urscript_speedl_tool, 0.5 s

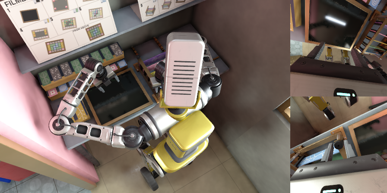R 73 1115 624, 0 100 0, -96 0 -29, 35. L -199 1001 589, 19 98 10, 81 -21 55, 85. Base. Camera 2049, -1 89 46, 100 1 0

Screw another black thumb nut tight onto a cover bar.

speedl(in_tool([0.000, 0.000, 0.000, 0.00, 0.00, -2.09]), a=5) # right
rq_move(174) # right
speedl(in_tool([0.000, 0.000, 0.000, 0.00, 0.00, 0.00]), a=5) # left
rq_move(57) # left
set_base([0.000, 0.000, 0.000])
